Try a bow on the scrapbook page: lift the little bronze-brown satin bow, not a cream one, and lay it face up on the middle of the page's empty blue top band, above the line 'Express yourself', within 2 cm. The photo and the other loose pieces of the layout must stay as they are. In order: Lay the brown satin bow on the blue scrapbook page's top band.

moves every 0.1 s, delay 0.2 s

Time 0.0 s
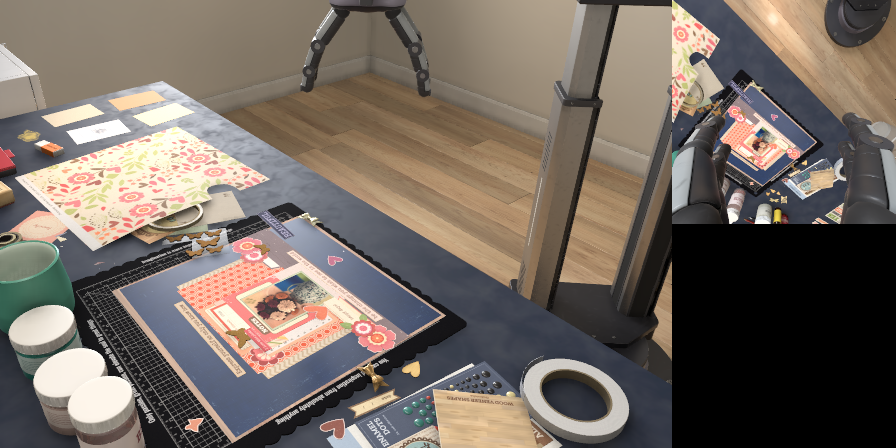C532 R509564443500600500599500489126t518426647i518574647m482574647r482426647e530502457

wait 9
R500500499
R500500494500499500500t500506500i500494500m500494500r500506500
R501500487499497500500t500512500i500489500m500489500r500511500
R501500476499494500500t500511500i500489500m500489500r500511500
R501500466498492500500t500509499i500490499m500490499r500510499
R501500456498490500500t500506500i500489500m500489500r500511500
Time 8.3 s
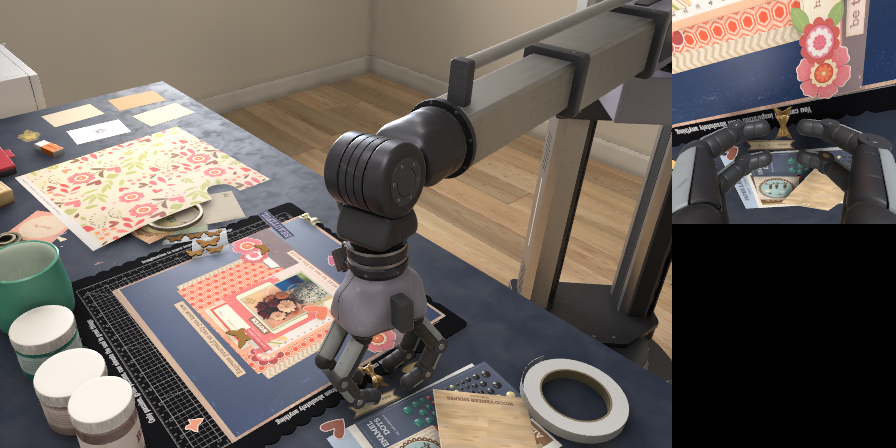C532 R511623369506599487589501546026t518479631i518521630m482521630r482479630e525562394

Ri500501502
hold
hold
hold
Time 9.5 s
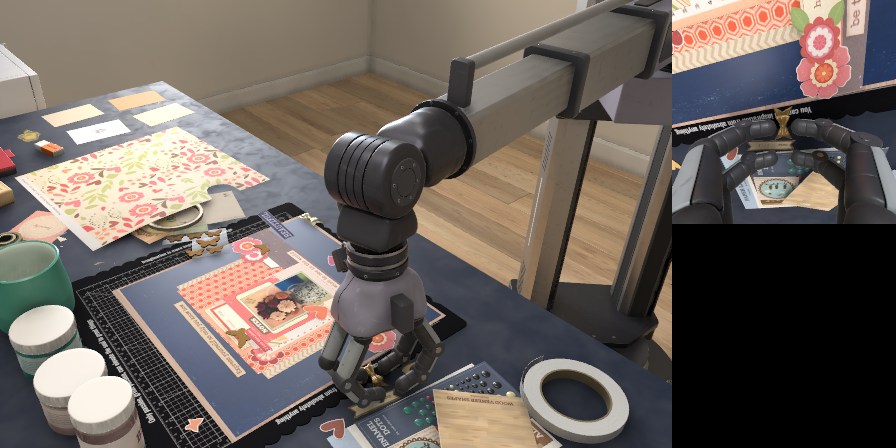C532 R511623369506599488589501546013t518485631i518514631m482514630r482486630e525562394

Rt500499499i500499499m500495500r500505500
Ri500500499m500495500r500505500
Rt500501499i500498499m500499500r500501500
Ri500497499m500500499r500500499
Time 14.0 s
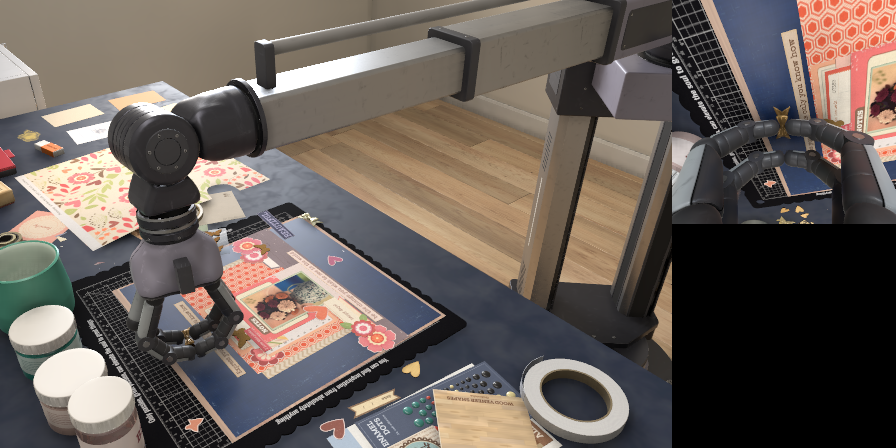C532 R458621381506599488591500542006t518488631i518510631m482507630r482493630e475560404

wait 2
R500501500
R500502500
R500503500
R500504500
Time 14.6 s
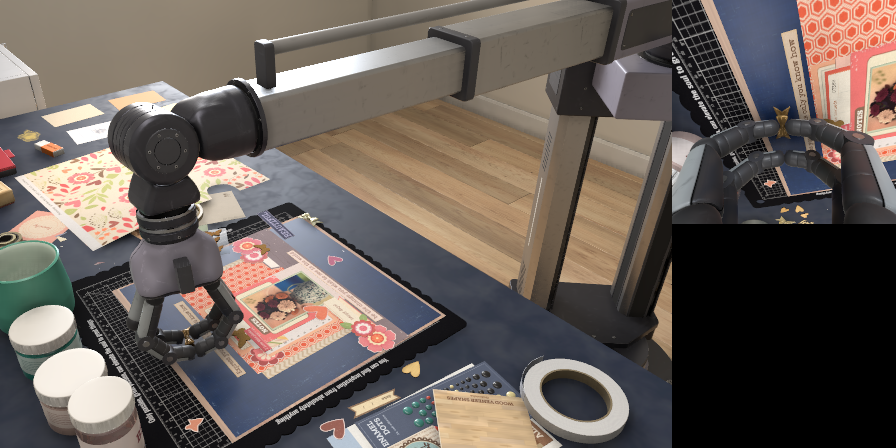C532 R458621381506599488591500542006t518488631i518510631m482507630r482493630e475560404

R500504500
R500504500
R500504500
R500504500
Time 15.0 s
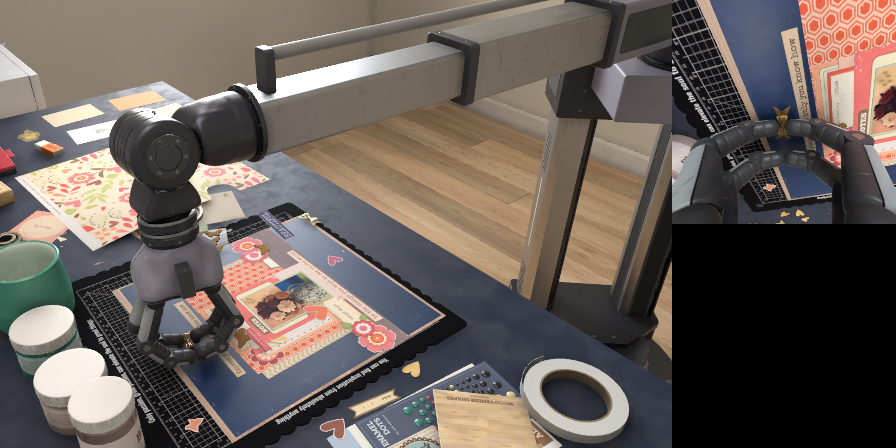C532 R458623381506599488591500542006t518488631i518510631m482507630r482493630e475562404

R500500500
hold
hold
hold
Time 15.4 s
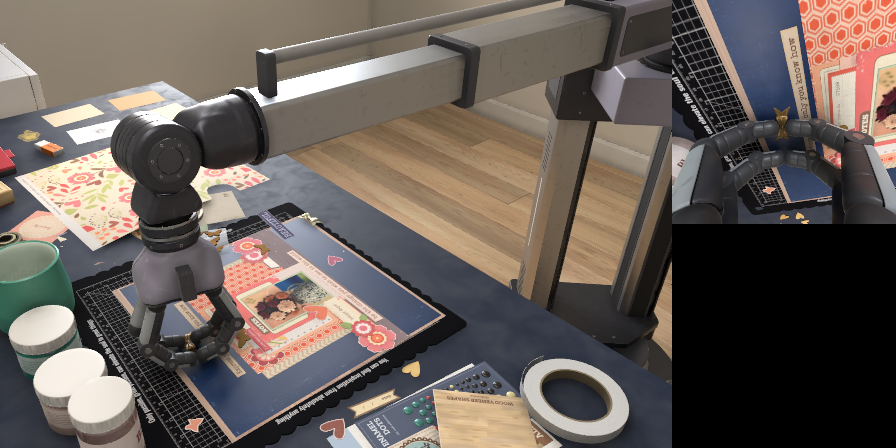C532 R458623381506599488591500542005t518488630i518510630m482507630r482493630e475563403

hold
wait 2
R500499500499500500500t500501500i500499500
R500499500498500499500t500499500i500501500m500501500r500499500
R500499500497500499500
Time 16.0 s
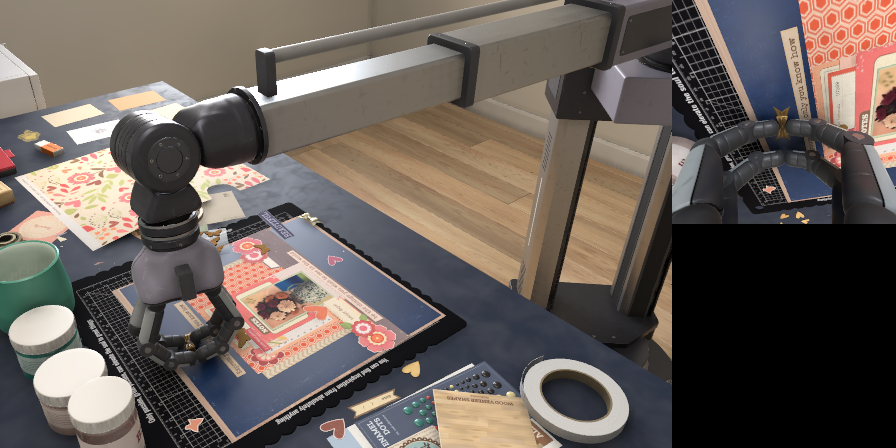C532 R458623381506599488591500542006t518488630i518510630m482507630r482493630e475562403

R499499501497500499500t500498500i500502500m500503500r500497500
R500499501497500498500t500497500i500503500m500503500r500497500
Rt500495500i500506500m500507500r500493500
R500500500499500499500m500507500r500493500
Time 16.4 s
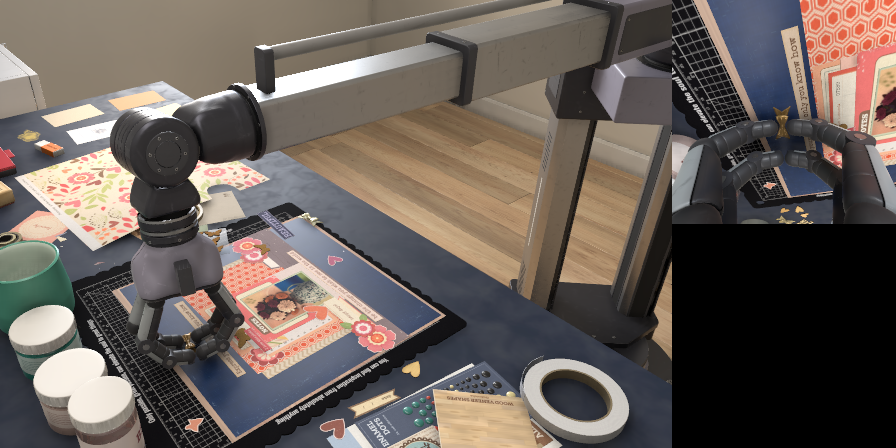C532 R458623381507598484591500542009t518486630i518511631m482509630r482491630e475562405

R500500499499500500500t500499500m500506500r500494500
hold
hold
hold
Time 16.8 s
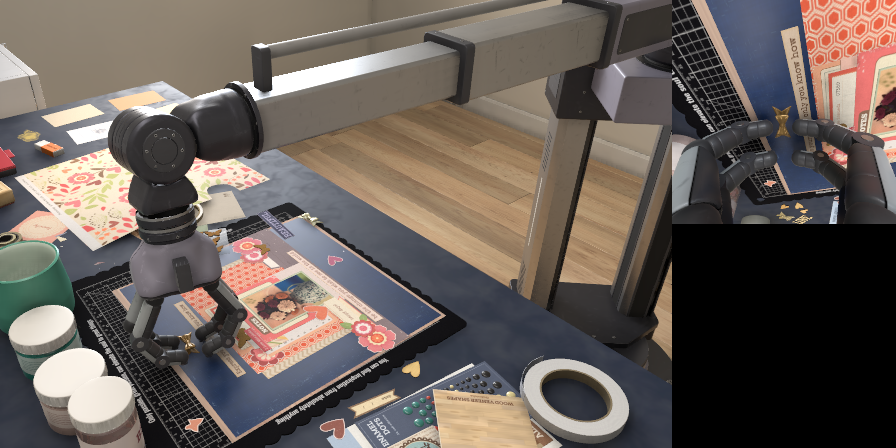C532 R458623381508598482591500542018t518482630i518517631m482516630r482484630e474562407

R500500500
R500496500e500496500
R500489500e500489500
R500480500e500482501
R500474500e499478501
R500469500e499476503
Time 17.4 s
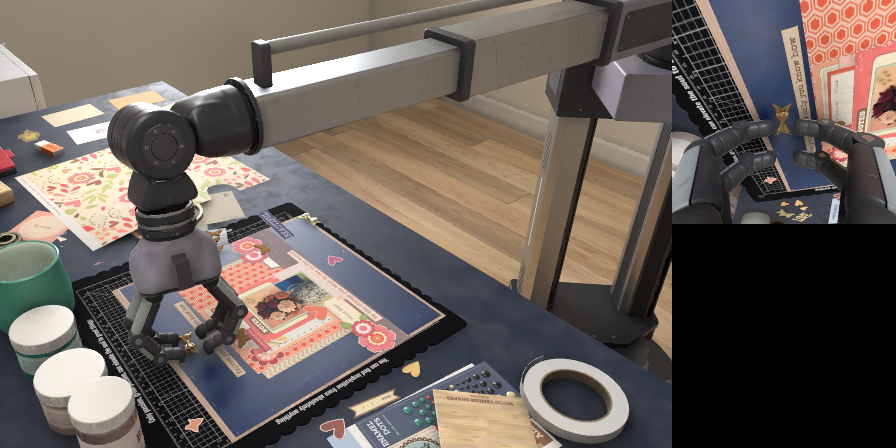C532 R458621381508598482591500542018t518483630i518517631m482517630r482483630e474560407

R500470500e499477502
R500470500e500477501
R500471500e500477500
R500471500e500477500
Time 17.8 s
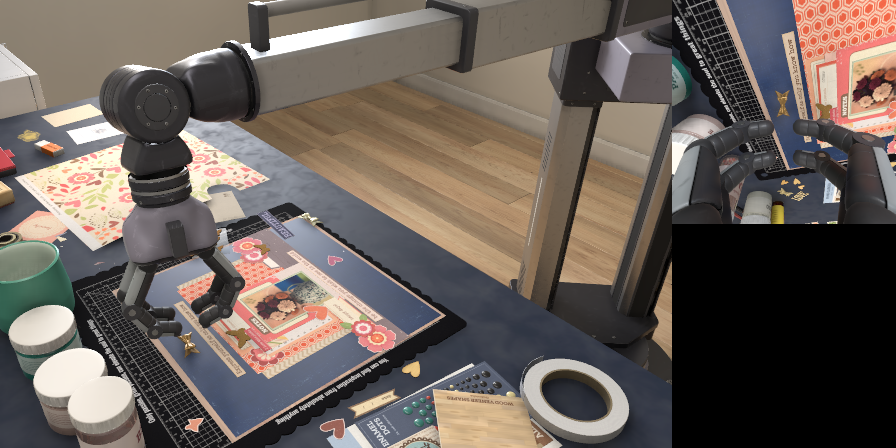C532 R458611381509598481591500542018t518483630i518517631m482517630r482483630e473550407

R500474500e500477499
R500481500e501480498
hold
R500498500
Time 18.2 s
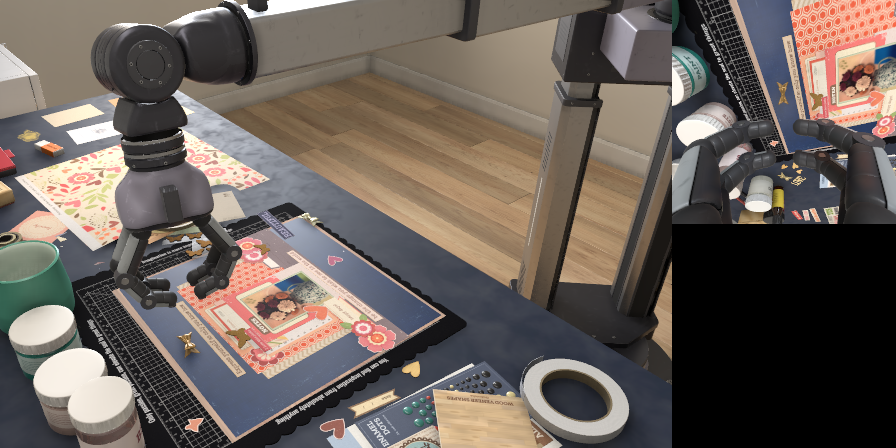C532 R458601381508598482591500542018t518483630i518517631m482517630r482483630e474540407

hold
hold
Rt500499500i500501500m500501500r500499500
Rt500493500i500507500m500507500r500493500
Rt500488501i500512500m500512501r500488501
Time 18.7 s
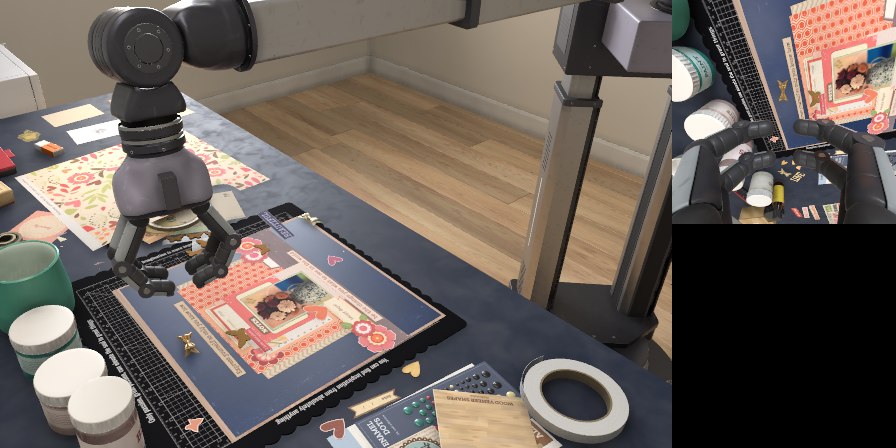C532 R458598381508598482591500542018t518483630i518517631m482517630r482483630e474538407

Rt500485503i500516503m500516504r500484504
Rt500485509i500518511m500515510r500485510
Rt500483515i500515514m500515514r500485514
Rt500484512i500517511m500518511r500482511
